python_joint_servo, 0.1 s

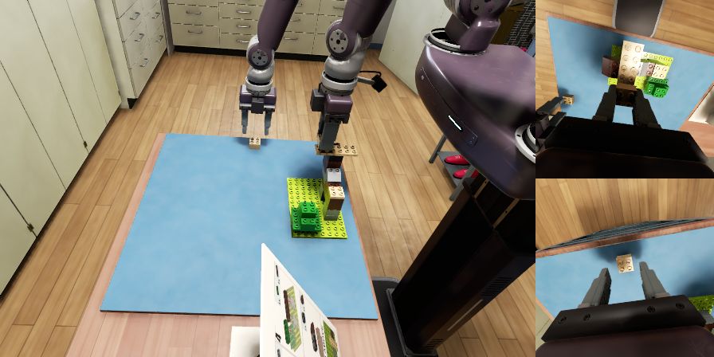R joints 6 66 7 88 -2 18 -94, 490 -237 952, 1 -1 -100, -100 0 -1, 51. L joints -41 40 12 111 -1 17 43, 335 -50 1064, 0 1 -100, -2 100 1, 31. Torso joints 922. Base. Camera 495 541 1495, -5 -72 -69, -100 0 7
right.servo_j([0.104, 1.153, 0.130, 1.531, -0.038, 0.312, -1.640])
right.gripper.move(0.051)
left.servo_j([-0.719, 0.703, 0.206, 1.932, -0.021, 0.302, 0.756])
left.gripper.move(0.031)
torso.move(0.922)
base.move(0.000, 0.000, 0.000)

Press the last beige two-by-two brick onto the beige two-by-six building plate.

right.servo_j([0.103, 1.153, 0.130, 1.530, -0.038, 0.312, -1.639])
left.servo_j([-0.718, 0.702, 0.207, 1.933, -0.021, 0.301, 0.755])
left.gripper.move(0.000)
